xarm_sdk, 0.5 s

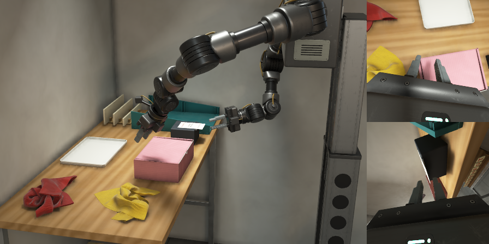R 418 -233 84, 91 37 -17, -19 2 -98, 26. L 645 189 164, 51 -25 -82, -44 -90 -1, 36. Base. Camera 208 1891 828, 15 -93 -33, -99 -16 0
right.set_servo_cartesian([418.0, -233.4, 83.7, -99.8, 4.9, -68.9])
right.set_gripper_position(198)
left.set_servo_cartesian([644.8, 188.9, 164.0, -179.6, -34.9, -26.5])
left.set_gripper_position(275)
base.move(0.0, 0.0, 0.0)

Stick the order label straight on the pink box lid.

right.set_servo_cartesian([418.1, -237.3, 82.0, -99.0, 4.2, -69.3])
left.set_servo_cartesian([645.0, 189.0, 163.8, -179.6, -34.8, -26.5])
base.move(0.2, 0.0, 0.0)
